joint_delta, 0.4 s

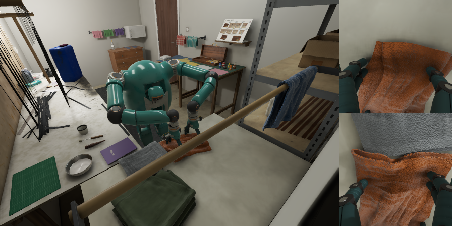R joints 78 38 -76 93 -105 81 69, 461 -71 845, 5 0 -100, -100 -4 -5, 124, tips 0 -68 145, 12 73 145, -12 74 145. L joints 85 41 -86 96 -99 74 76, 452 86 845, 5 2 -100, 100 4 5, 124, tips 0 74 144, 12 -67 147, -12 -67 147. Torso joints 486. Base. Camera 1040 -444 1554, -72 43 -54, 54 84 -5

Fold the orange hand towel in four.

R501496500489499497492502t500495500i500502501m500503501 L500497501488503500491502t500500501i500495500m500495500
